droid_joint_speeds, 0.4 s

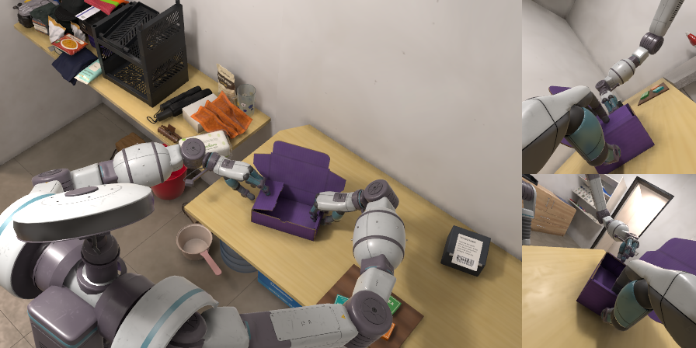R joints 72 38 -68 65 121 -77 -91, 732 -173 937, -2 26 -96, -25 93 26, 0, tips 21 42 153, 25 68 153, 9 57 76. L joints 47 41 -48 92 125 -40 -77, 677 33 973, 20 -65 -73, -17 71 -68, 33, tips 22 -21 153, 21 -95 155, 8 -54 93. Torso joints 550. Base. Camera -294 -599 2486, 53 34 -77, 57 -82 3

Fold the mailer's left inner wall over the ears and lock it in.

[0.00, 0.00, 0.00, -0.01, 0.00, 0.00, 0.00, 1.00, 0.000, 0.000, 0.000, 0.000, 0.000, 0.000, 0.000, 0.000, 0.000, 0.08, -0.04, -0.11, -0.01, -0.15, 0.07, 0.15, 0.72, 0.000, 0.000, 0.000, 0.000, 0.000, 0.000, 0.000, 0.000, 0.000, 0.000, 0.000, 0.000, 0.003]
